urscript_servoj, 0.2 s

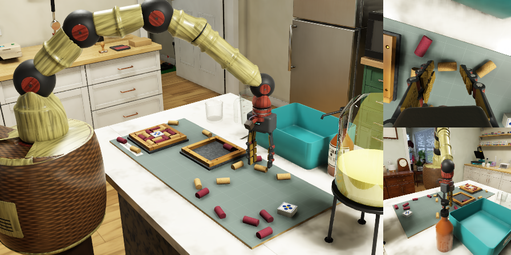R joints 52 48 24 60 0 47 -48, 479 -577 52, 0 0 -100, -7 -100 0, 56. Torso joints 385. Base. Camera -879 -1191 832, 76 51 -40, 54 -84 -5
servoj([0.9121, 0.8437, 0.4210, 1.0485, 0.0058, 0.8260, -0.8424])
rq_move(146)
set_torso([0.385])
set_base([0.000, 0.000, 0.0000])

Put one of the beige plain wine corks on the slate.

servoj([0.9090, 0.8494, 0.4261, 1.0483, -0.0039, 0.8103, -0.8326])
rq_move(177)
